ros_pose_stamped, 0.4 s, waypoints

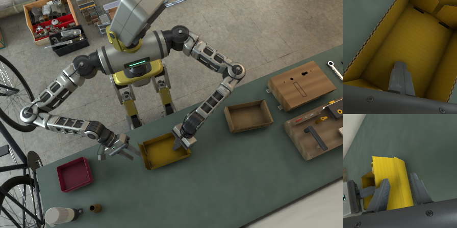R 459 -146 84, 57 51 -65, 0 -79 -62, 39. L 471 43 18, 17 -51 -84, -95 -32 0, 0. Base. Camera 740 -31 1081, -38 10 -92, 33 94 -4
right_pose: {position: {x: 0.4592, y: -0.1461, z: 0.0843}, orientation: {x: -0.902, y: 0.098, z: -0.283, w: 0.312}}
right_gripper: {position: 0.0393}
left_pose: {position: {x: 0.4712, y: 0.0430, z: 0.0181}, orientation: {x: 0.779, y: -0.561, z: 0.228, w: 0.162}}
left_gripper: {position: 0.0000}
base: {forward: 0.0000, left: 0.0000, turn_left: 0.000}

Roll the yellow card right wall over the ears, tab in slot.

right_pose: {position: {x: 0.4531, y: -0.0936, z: 0.0720}, orientation: {x: -0.900, y: 0.098, z: -0.286, w: 0.314}}
right_gripper: {position: 0.0512}
left_pose: {position: {x: 0.4710, y: 0.0427, z: 0.0093}, orientation: {x: 0.782, y: -0.560, z: 0.222, w: 0.160}}
